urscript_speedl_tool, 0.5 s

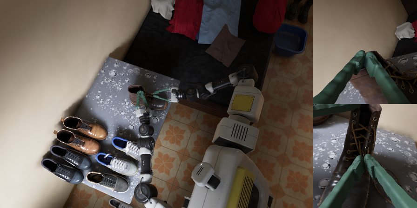R -61 1438 656, -96 25 14, 5 -34 94, 0. L -153 1348 628, -17 -5 98, 69 70 15, 0. Camera 1540, -3 93 38, 100 4 0

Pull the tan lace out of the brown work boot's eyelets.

speedl(in_tool([0.003, -0.028, 0.003, -0.07, -0.18, 0.18]), a=5) # right
rq_move(254) # right
speedl(in_tool([0.000, 0.000, 0.000, 0.00, 0.00, 0.00]), a=5) # left
rq_move(254) # left
